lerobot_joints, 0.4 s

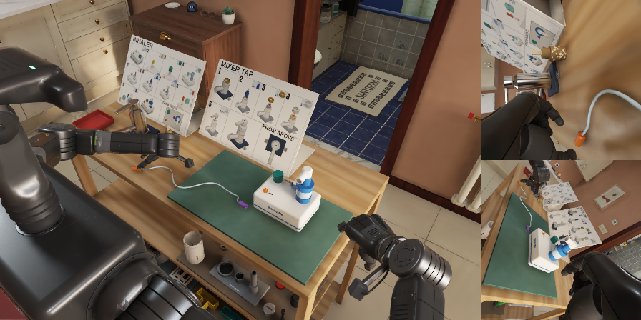R joints 10 80 -4 106 116 -54 -62, 433 -359 203, 34 11 -93, 40 88 26, 56, tips 15 -1 125, 16 95 126, 7 43 74, -10 40 66, -21 39 60. L joints 57 46 -76 94 21 -114 63, 440 402 45, -44 55 -71, -78 -62 0, 24, tips 15 -20 125, 16 -73 125, 7 -44 74, -10 -40 66, -22 -39 60. Torso joints 335. Base. Camera -96 -452 883, 59 46 -66, 61 -79 -1
{"right_j1.pos": 9.5, "right_j2.pos": 80.2, "right_j3.pos": -4.2, "right_j4.pos": 105.9, "right_j5.pos": 115.9, "right_j6.pos": -53.7, "right_j7.pos": -62.2, "right_grip.pos": 58, "right_thumb_x.pos": 14.9, "right_thumb_y.pos": -1.5, "right_thumb_z.pos": 124.6, "right_index_x.pos": 15.5, "right_index_y.pos": 95.0, "right_index_z.pos": 125.9, "right_middle_x.pos": 6.7, "right_middle_y.pos": 43.2, "right_middle_z.pos": 73.9, "right_ring_x.pos": -9.8, "right_ring_y.pos": 40.4, "right_ring_z.pos": 66.1, "right_little_x.pos": -21.1, "right_little_y.pos": 39.4, "right_little_z.pos": 59.6, "left_j1.pos": 57.0, "left_j2.pos": 45.7, "left_j3.pos": -75.6, "left_j4.pos": 93.5, "left_j5.pos": 21.0, "left_j6.pos": -114.2, "left_j7.pos": 63.0, "left_grip.pos": 24, "left_thumb_x.pos": 15.2, "left_thumb_y.pos": -20.0, "left_thumb_z.pos": 124.8, "left_index_x.pos": 15.6, "left_index_y.pos": -73.4, "left_index_z.pos": 125.5, "left_middle_x.pos": 6.5, "left_middle_y.pos": -43.7, "left_middle_z.pos": 74.3, "left_ring_x.pos": -10.1, "left_ring_y.pos": -40.5, "left_ring_z.pos": 66.2, "left_little_x.pos": -21.6, "left_little_y.pos": -39.2, "left_little_z.pos": 59.9, "t1.pos": 334.9, "forward.pos": 0.0, "left.pos": 0.0, "turn_left.pos": 0.0}

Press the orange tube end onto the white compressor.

{"right_j1.pos": 9.5, "right_j2.pos": 80.2, "right_j3.pos": -4.2, "right_j4.pos": 105.8, "right_j5.pos": 115.8, "right_j6.pos": -53.6, "right_j7.pos": -62.3, "right_grip.pos": 58, "right_thumb_x.pos": 15.0, "right_thumb_y.pos": -1.4, "right_thumb_z.pos": 124.5, "right_index_x.pos": 15.6, "right_index_y.pos": 95.2, "right_index_z.pos": 125.8, "right_middle_x.pos": 6.7, "right_middle_y.pos": 43.6, "right_middle_z.pos": 73.7, "right_ring_x.pos": -9.9, "right_ring_y.pos": 40.4, "right_ring_z.pos": 66.2, "right_little_x.pos": -20.8, "right_little_y.pos": 39.4, "right_little_z.pos": 59.7, "left_j1.pos": 55.5, "left_j2.pos": 46.4, "left_j3.pos": -77.8, "left_j4.pos": 92.2, "left_j5.pos": 20.9, "left_j6.pos": -111.0, "left_j7.pos": 65.3, "left_grip.pos": 11, "left_thumb_x.pos": 15.3, "left_thumb_y.pos": -30.0, "left_thumb_z.pos": 124.8, "left_index_x.pos": 15.6, "left_index_y.pos": -65.1, "left_index_z.pos": 125.5, "left_middle_x.pos": 6.5, "left_middle_y.pos": -43.7, "left_middle_z.pos": 74.4, "left_ring_x.pos": -10.1, "left_ring_y.pos": -40.1, "left_ring_z.pos": 65.7, "left_little_x.pos": -20.9, "left_little_y.pos": -39.1, "left_little_z.pos": 59.0, "t1.pos": 335.5, "forward.pos": 0.0, "left.pos": 0.2, "turn_left.pos": 0.0}
